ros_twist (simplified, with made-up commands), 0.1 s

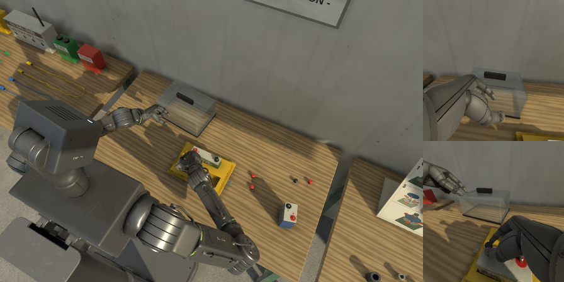R 410 -37 87, -1 70 -72, 100 1 0, 3, tips 13 29 105, 13 52 105, 5 37 56, -8 34 50, -18 34 45. L 510 93 167, 25 -65 -72, -93 -36 0, 16, tips 13 -19 105, 13 -59 106, 5 -37 62, -8 -34 55, -18 -33 50. Base. Camera -30 -397 1187, 45 23 -86, 46 -89 0

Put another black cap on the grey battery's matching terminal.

right_twist: {linear: {x: 0.003, y: -0.001, z: -0.011}, angular: {x: 0.00, y: 0.00, z: 0.00}}
right_gripper: {position: 0.000}
right_thumb: {thumb_x: 0.000, thumb_y: 0.000, thumb_z: 0.000}
right_index: {index_x: 0.000, index_y: 0.000, index_z: 0.000}
right_middle: {middle_x: 0.000, middle_y: 0.000, middle_z: 0.000}
right_ring: {ring_x: 0.000, ring_y: 0.000, ring_z: 0.000}
right_little: {little_x: 0.000, little_y: 0.000, little_z: 0.000}
left_twist: {linear: {x: 0.000, y: 0.000, z: 0.000}, angular: {x: 0.00, y: 0.00, z: 0.00}}
left_gripper: {position: 0.016}
left_thumb: {thumb_x: 0.000, thumb_y: 0.000, thumb_z: 0.000}
left_index: {index_x: 0.000, index_y: 0.000, index_z: 0.000}
left_middle: {middle_x: 0.000, middle_y: 0.000, middle_z: 0.000}
left_ring: {ring_x: 0.000, ring_y: 0.000, ring_z: 0.000}
left_little: {little_x: 0.000, little_y: 0.000, little_z: 0.000}
cmd_vel: {linear: {x: 0.000, y: 0.000}, angular: {z: 0.00}}
